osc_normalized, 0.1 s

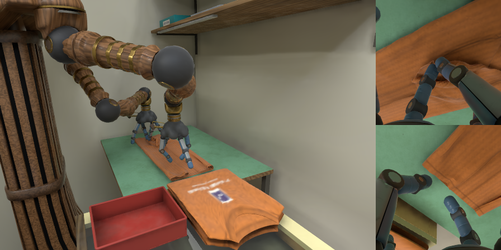R 466 -253 928, 0 -1 -100, 100 3 0, 36, tips 0 -28 179, 146 0 157, 0 28 179, -146 0 157. L 471 231 883, 0 1 -100, -35 94 1, 0, tips 0 7 182, 116 0 177, 0 -11 183, -124 0 174. Base. Camera 88 -1196 1377, 41 87 -28, 90 -43 -3

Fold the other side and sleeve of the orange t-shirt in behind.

[0.000, 0.000, 0.000, 0.000, 0.000, 0.000, 0.63, 0.000, 0.000, 0.000, 0.000, 0.000, 0.000, 0.000, 0.000, 0.000, 0.000, 0.000, 0.000, -0.018, -0.020, -0.025, 0.000, 0.001, 0.019, 1.00, 0.000, 0.000, 0.000, 0.000, 0.000, 0.000, 0.000, 0.000, 0.000, 0.000, 0.000, 0.000, 0.000, 0.000, 0.000]
